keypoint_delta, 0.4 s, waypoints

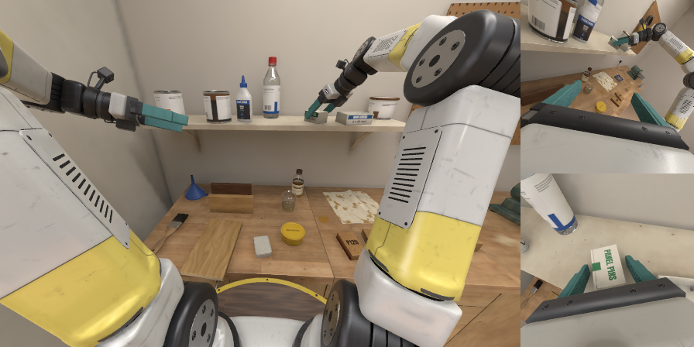R 235 111 766, -33 70 63, 88 0 47, 79. L -225 98 498, 85 34 41, 51 -33 -79, 110. Camera 562, 0 45 89, 100 0 0

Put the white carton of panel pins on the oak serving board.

R499505501524500514475500487 L499499500
